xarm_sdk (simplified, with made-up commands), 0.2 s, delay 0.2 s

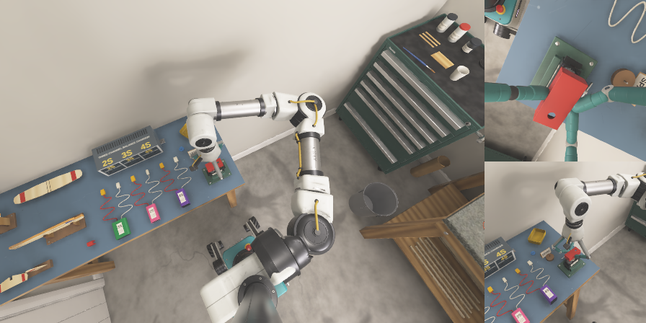R 451 -88 66, 1 0 -100, 100 -7 1, 22, tips 0 -26 165, 4 12 162, -5 12 163. Camera 135 -35 892, 31 -18 -93, -51 -86 0
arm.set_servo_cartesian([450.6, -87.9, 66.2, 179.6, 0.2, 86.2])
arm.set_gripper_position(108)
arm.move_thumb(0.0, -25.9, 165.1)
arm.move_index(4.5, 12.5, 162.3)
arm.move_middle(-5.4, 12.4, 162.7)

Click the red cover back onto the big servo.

arm.set_servo_cartesian([453.2, -88.1, 47.2, 175.4, 0.7, 86.7])
arm.set_gripper_position(35)
arm.move_thumb(0.0, 6.3, 144.0)
arm.move_index(-1.6, -12.5, 151.3)
arm.move_middle(2.2, -11.6, 150.6)
